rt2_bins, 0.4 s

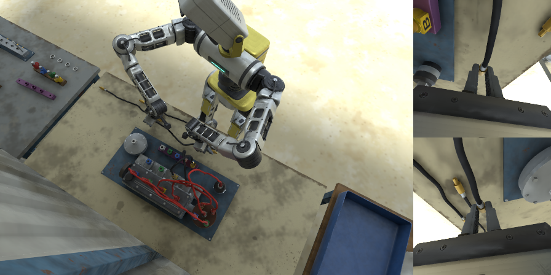R 408 -167 73, 11 -39 -91, 97 25 1, 14. L 310 166 67, -14 39 -91, -95 -32 0, 14. Base. Camera 613 420 1176, -28 -27 -92, -70 71 1

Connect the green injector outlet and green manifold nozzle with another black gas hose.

0 139 144 155 183 142 125 255 135 116 152 77 110 148 255 128 128 128
